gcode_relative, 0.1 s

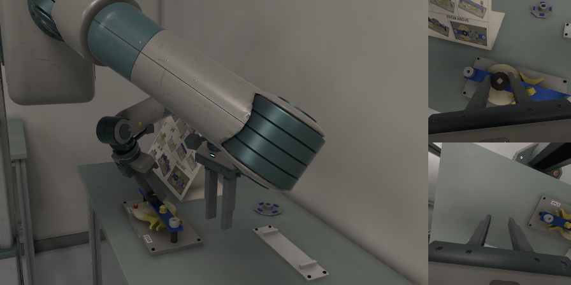R 352 -270 161, 0 0 -100, -21 98 0, 46. L 312 72 82, 49 23 -84, 42 -91 0, 46. Base. Camera -20 -1011 592, 41 86 -30, 91 -42 4

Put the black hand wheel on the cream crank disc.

T2 G91 G1 X0.4 Y0.0 Z0.1 A0.0 B0.0 C0.0 S63.1
